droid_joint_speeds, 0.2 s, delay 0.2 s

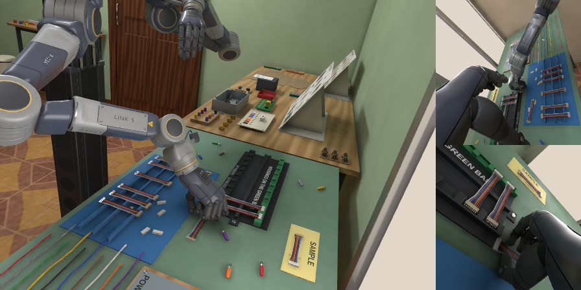R joints 68 64 -117 105 18 -56 64, 466 -247 -3, 2 -9 -100, 100 -2 2, 5, tips 18 32 106, 18 61 108, 7 44 72, -10 41 62, -21 39 57. L joints 47 75 -42 144 96 -84 27, 249 40 319, 10 -24 -97, -37 89 -26, 96, tips 15 12 123, 21 -106 124, 4 -106 125, -13 -107 122, -28 -104 102. Torso joints 581. Base. Camera 633 -815 490, -25 87 -44, 94 33 12

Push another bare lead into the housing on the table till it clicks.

[0.04, 0.02, 0.00, -0.01, 0.05, 0.07, -0.03, 0.95, 0.000, 0.000, 0.000, -0.005, -0.001, -0.001, 0.000, 0.000, 0.000, 0.000, 0.000, 0.005, 0.000, 0.000, 0.000, 0.00, 0.00, 0.00, 0.00, 0.00, 0.00, 0.00, 0.00, 0.000, 0.000, 0.000, 0.000, 0.000, 0.000, 0.000, 0.000, 0.000, 0.000, 0.000, 0.000, 0.000, 0.000, 0.000, 0.000, 0.000, 0.000, 0.00]
